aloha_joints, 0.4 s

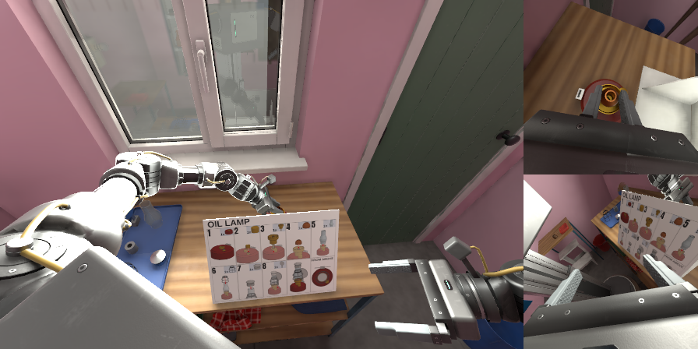R joints 53 46 -50 130 -64 18 -100, 348 -91 1136, -26 81 -53, 96 15 -24, 110. L joints 58 45 -87 84 -26 -5 -114, 612 234 899, 43 -51 -74, -76 -65 0, 30. Torso joints 874. Base. Camera 123 40 1575, 64 35 -68, 48 -88 0
[1.012, 0.784, -1.523, 1.464, -0.462, -0.088, -1.987, 0.28, 0.925, 0.805, -0.878, 2.273, -1.109, 0.310, -1.751, 1.00, 0.874, 0.000, 0.000, 0.000]

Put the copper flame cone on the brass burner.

[0.998, 0.776, -1.527, 1.447, -0.442, -0.087, -2.005, 0.39, 0.926, 0.805, -0.878, 2.273, -1.109, 0.310, -1.751, 1.00, 0.874, 0.000, 0.000, 0.000]
